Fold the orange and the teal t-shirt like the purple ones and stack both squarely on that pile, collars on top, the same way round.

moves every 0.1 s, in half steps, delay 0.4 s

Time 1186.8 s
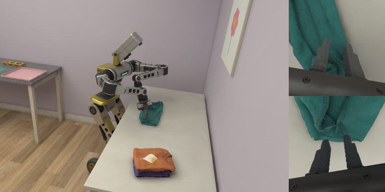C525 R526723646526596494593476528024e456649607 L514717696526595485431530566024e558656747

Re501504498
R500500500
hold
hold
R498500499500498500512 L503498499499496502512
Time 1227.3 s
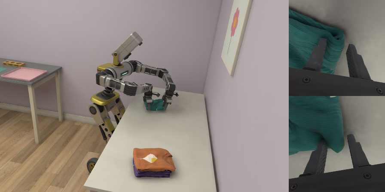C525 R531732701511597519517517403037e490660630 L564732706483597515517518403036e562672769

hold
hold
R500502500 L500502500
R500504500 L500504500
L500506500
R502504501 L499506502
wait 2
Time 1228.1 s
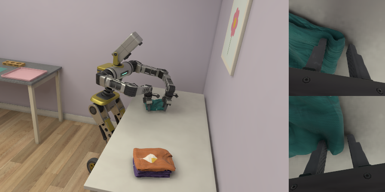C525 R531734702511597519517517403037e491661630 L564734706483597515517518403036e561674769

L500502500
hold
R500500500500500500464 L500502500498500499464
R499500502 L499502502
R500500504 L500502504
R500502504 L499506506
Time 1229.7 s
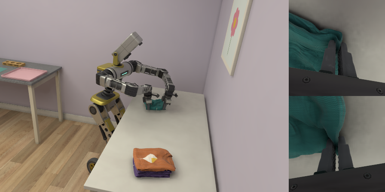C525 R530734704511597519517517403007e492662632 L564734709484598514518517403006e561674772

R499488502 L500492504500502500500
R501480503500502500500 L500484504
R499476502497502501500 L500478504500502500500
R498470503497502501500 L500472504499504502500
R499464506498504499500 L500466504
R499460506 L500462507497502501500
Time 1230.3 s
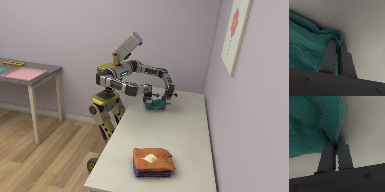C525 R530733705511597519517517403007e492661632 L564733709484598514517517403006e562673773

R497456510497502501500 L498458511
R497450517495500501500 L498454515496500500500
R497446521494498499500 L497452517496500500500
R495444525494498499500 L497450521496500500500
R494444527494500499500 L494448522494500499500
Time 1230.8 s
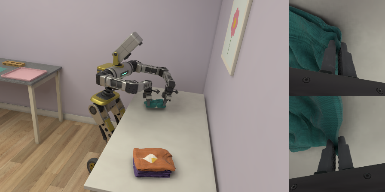C525 R530725706512598518515516402007e492656633 L564725711484598513515516402006e562670775

R498442524494500499500 L496446523494498499500
R499440518493498500500 L497446521496498500500
R499438509493494500500 L496446519496498500500
R500434504492490498500 L496446519494496499500
R500432500492490498500 L497442517492494498500e493470528
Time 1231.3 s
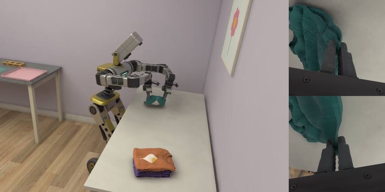C525 R529710712512598512515510402007e495647639 L563712716485598508515511402006e562665783

R500432500492490498500 L498440515492492498500e491456527
R500436500492488498500 L499440513494492499500e491460523
R500442500492486498500 L497442512494492499500
R502448497492486498500 L497444510492492498500
R502460492494484499500 L496450507492492498500
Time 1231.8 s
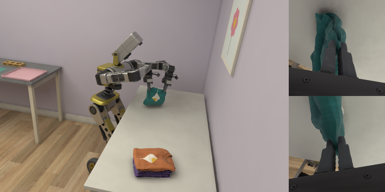C525 R529692714513599506521503402007e495637644 L562696721486599502518505402006e561658790

R504466481497480498500 L497458501494488499500
R505468471497478498500 L497464494496484500500
R507470460497478498500 L496466486497482498500
R506472453497478498500 L495466481497480498500
R507474448498478499500 L493468475497480498500
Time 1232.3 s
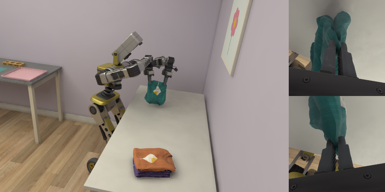C525 R529677713514599501534496406007e493629647 L561681724488599494526497403006e559651795

R509476445497478498500 L493472473497480498500
R510480443497478498500 L492474470497480498500
R508482442497478498500 L492476470497480498500
R509484445497478498500 L492480470497480498500
R508484449498478499500 L492482470497480498500
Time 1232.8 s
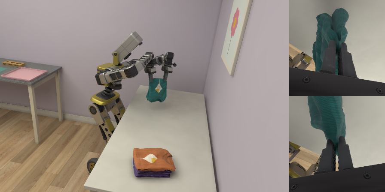C525 R530669702516599502552493415006e488629639 L560671720491599488542493409006e559646793

R506486453498478499500 L492484470497480498500
R505488455498478499500 L489486471498480496500
R507488456498478499500 L487486470499480497500
R507488456498478499500 L486488469499480497500
R507490456499478497500 L486488469499480497500e492470477
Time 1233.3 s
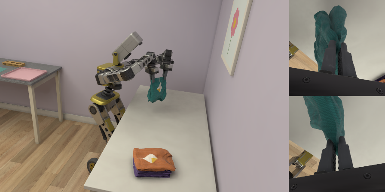C525 R533664687517598502568490428006e483631630 L558665712496599484558490419006e559642786

R508490458499478497500 L486490469498480499500e488462481
R507492460498480499500 L487490470498482499500e490470481
R507494465498482499500 L488492472498484499500
R505496468498486499500 L487494474498486499500
R504498472498488499500 L488498477499488497500
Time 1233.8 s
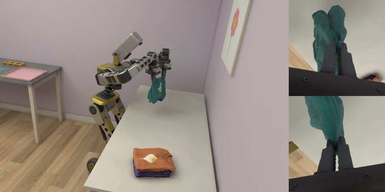C525 R534661675518598505582488444006e478634624 L554662704502598483572487431006e558636779

R504498477500488500500e486496492 L490498481499490497500
R505498480500490500500e485490494 L493498484500492500500
R502498485501492498500e487492495 L494498487500494500500
R503498488501494498500e489492496 L496500491498494499500
R501500494500496500500 L499500495
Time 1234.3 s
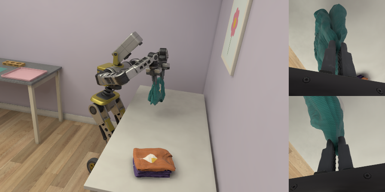C525 R536660665518598506589486457006e475636621 L551660696506598482580485443006e556631774

L498500499500498500500
hold
hold
hold
hold
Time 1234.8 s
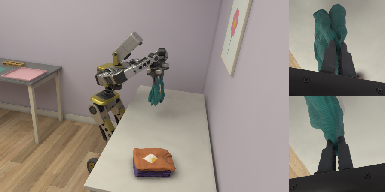C525 R536659661518598508592486463006e472634620 L549660693507598482583484447006e556630771

hold
hold
hold
hold
hold
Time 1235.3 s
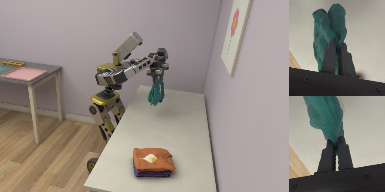C525 R536659661518598508592486463006e472634620 L549660693507598482584484447006e556629771

hold
hold
hold
hold
hold
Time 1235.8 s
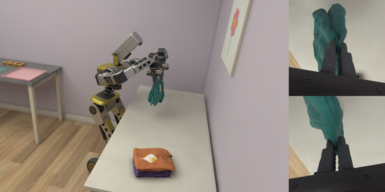C525 R536659661518598508592486463006e472634620 L549660693507598482584484447006e556629771

B497500496
B491500486
B484500473
R497498498 L497498498 B476501461
B469502451
B464502441
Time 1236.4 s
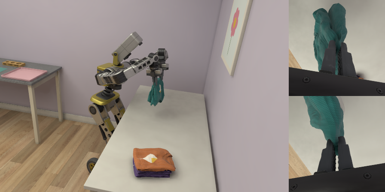C525 R535659661518598508592487462006e471634620 L548660693507598482583484447006e556629770

R497498501 B459502434
B456503428
L497498501 B454503425
L499498502500502500500 B454503424
R500500500500502500500 L500500500 B454503426
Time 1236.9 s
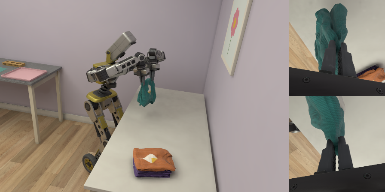C525 R508659656519598505583486446006e442634626 L527660684504598481572484433006e549629761

B456503429
B460503434
B465502441
B470502451
B476501462
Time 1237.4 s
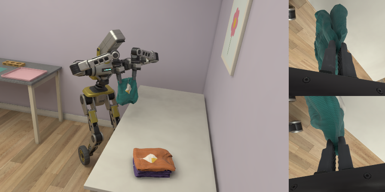C525 R465659658520598499565486425006e393634647 L490660680498598481550484415006e533629747

B484501473
R503502499 L503500499 B492500486
R505502499 B499500493
L504500500 B503500488
B507500474
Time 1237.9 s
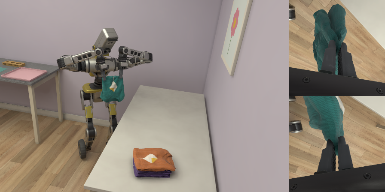C525 R437659666519598495549486414006e362634672 L466660683495598482533484407006e520629740

R497500498 L498500499 B510499460
L495502497 B513499448
B514499439
R499500502 B516499432
B517499427
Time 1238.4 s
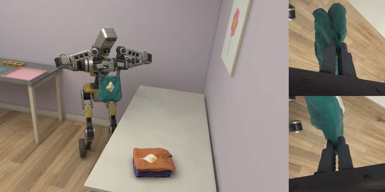C525 R430659664518598494543486411006e356634676 L461659679493598482526484405006e518629734

R498500499 B518499426
B518499428
B517499432
B514499438
B512499447
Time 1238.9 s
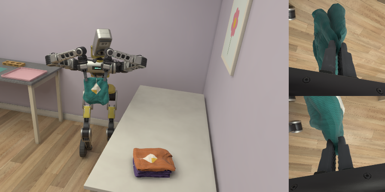C525 R404659654517598490520486403006e335634684 L437660661489598484502484401006e507629702

B510499459
B507500472
R503498499 B503500486
R504498500 L503498502 B503500497
B507500501
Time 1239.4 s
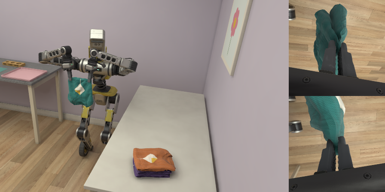C525 R377659652514598486497486401006e317634697 L411660651486598487479484403006e488629673

B514500501
B521500500
B528500500
B534500500
B540500500
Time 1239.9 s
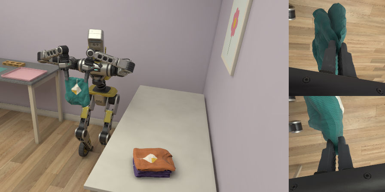C525 R373659650513598485493486401006e314634699 L407659648485598487476484404006e483629666

B546500500
B551500501
B556500501
B560500501
B563500500
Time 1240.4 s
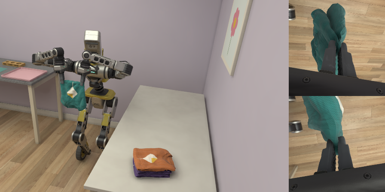C525 R370659632513598485493486401006e310634683 L404659630485598488476484404006e480629650

B566500500
B569500501
B570500501
B571500501
B572500501
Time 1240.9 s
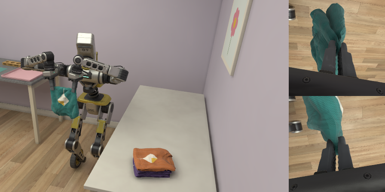C525 R363659601513598486493486401006e304634652 L397660599486598488476484404006e473629620

B572500501
B571500501
B569500500
B567500500
B564500501
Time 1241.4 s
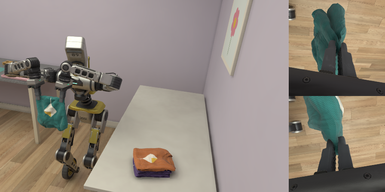C525 R356659562513598486494486401006e296634614 L390660560486598488476484404006e466629582

B560500501
B556500501
B551500500
B546500500
B541500501
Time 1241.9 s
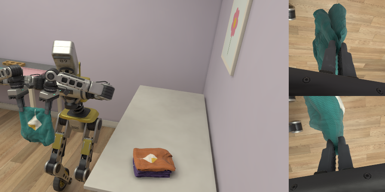C525 R348659526513598486494486401006e289634577 L382660524486598488476484404006e458629546

B535500501
B528500500
B522500500
B515500500
B508500500
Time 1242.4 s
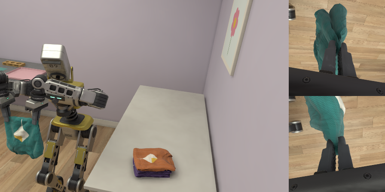C525 R344659500513598486494486401006e284634550 L378660499486598488477484404006e453629519

B503500501
B502500506
B503500514
B505500522
L503500499 B507501530
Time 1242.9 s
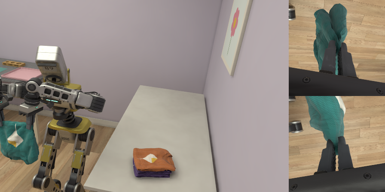C525 R342659491513598486494486401006e282634539 L376660490486598488477485404006e451629508

L503500499500500500500 B509501537
R503500499 B511500544
B512500550
B513501556
L502500501 B515501562
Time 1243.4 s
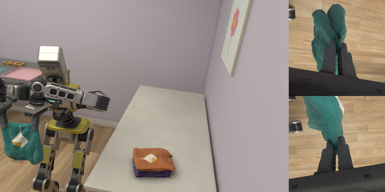C525 R350659487514598487502486401006e285634531 L384660488487598486484484403006e456629511

R503500499500498500500 B516501567
B517501571
L500500500500498500500 B517501575
B518501578
B519501580
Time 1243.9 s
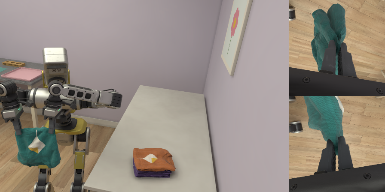C525 R373659475517598490522486403006e300634507 L406660484490598484505484401006e471629521

L502500501 B519502581
B519502582
B519502583
B519501583
B519501581
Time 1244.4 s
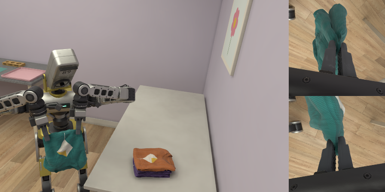C525 R408659469519598496550486414006e328634478 L437660486495598482534484407006e488629541

B519501578
B518501575
B517501572
B516501568
B515501563
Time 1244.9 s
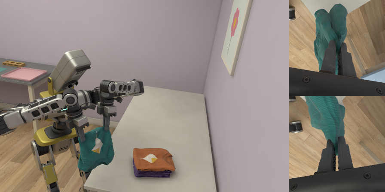C525 R446659473519598502574487434006e367634457 L468660499501598481561484422006e500630567

B513501558
L498498499 B512501552
B511501545
R498500499 B509500539
B507500532
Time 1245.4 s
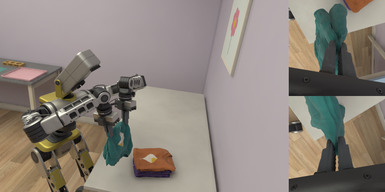C525 R475659486518598507588487455006e404634450 L490660516506598482579484441006e503630591

L498500499 B505500524
B504500516
R499500497 L499500497 B502500508
B501500503
hold
